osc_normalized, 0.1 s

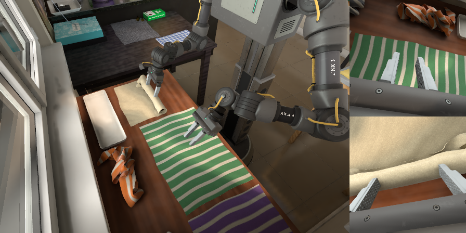R 470 -212 855, 34 -2 -94, -7 -100 -1, 110. L 522 261 978, 71 -4 -71, -5 -100 0, 31. Camera 783 602 1606, -32 -57 -76, -86 51 -1

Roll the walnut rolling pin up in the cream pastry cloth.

[0.026, -0.002, 0.002, 0.000, 0.000, 0.000, -1.00, 0.000, 0.000, 0.000, 0.000, 0.000, 0.000, 0.44]
